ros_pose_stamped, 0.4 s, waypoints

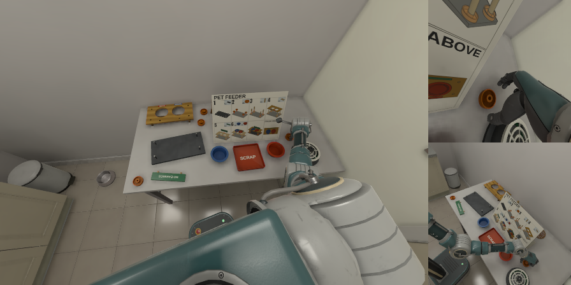R 412 -665 48, -17 -13 -98, 62 -79 0, 72, tips 15 3 125, 24 90 126, 6 91 125, -10 40 66, -21 39 60. Base. Camera 115 -30 800, 47 -17 -86, -35 -94 0
pose: {position: {x: 0.4118, y: -0.6648, z: 0.0484}, orientation: {x: 0.940, y: 0.325, z: -0.102, w: 0.034}}
gripper: {position: 0.0724}
thumb: {thumb_x: 0.0149, thumb_y: 0.0031, thumb_z: 0.1245}
index: {index_x: 0.0236, index_y: 0.0903, index_z: 0.1256}
middle: {middle_x: 0.0060, middle_y: 0.0907, middle_z: 0.1253}
ring: {ring_x: -0.0101, ring_y: 0.0401, ring_z: 0.0658}
little: {little_x: -0.0214, little_y: 0.0389, little_z: 0.0595}
base: {forward: 0.0000, left: 0.0000, turn_left: 0.000}

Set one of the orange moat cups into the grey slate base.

pose: {position: {x: 0.4153, y: -0.6644, z: 0.0198}, orientation: {x: 0.940, y: 0.323, z: -0.102, w: 0.033}}
gripper: {position: 0.0590}
thumb: {thumb_x: 0.0150, thumb_y: 0.0099, thumb_z: 0.1245}
index: {index_x: 0.0235, index_y: 0.0832, index_z: 0.1256}
middle: {middle_x: 0.0059, middle_y: 0.0820, middle_z: 0.1253}
ring: {ring_x: -0.0102, ring_y: 0.0402, ring_z: 0.0656}
little: {little_x: -0.0211, little_y: 0.0388, little_z: 0.0596}
